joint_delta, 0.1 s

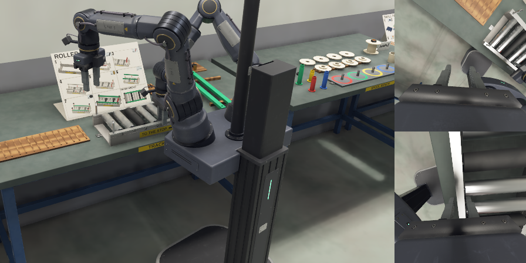R joints -32 56 20 107 -47 44 7, 311 95 63, 0 0 -100, 99 -17 0, 26. L joints -16 -15 -38 99 -28 85 -1, 268 448 331, 0 -1 -100, 34 -94 0, 43. Torso joints 581. Base. Camera -1012 1174 981, 62 -61 -49, -67 -74 6

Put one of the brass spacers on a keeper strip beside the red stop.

R504482511501513517489506 L500500500500500500500500 B500500500
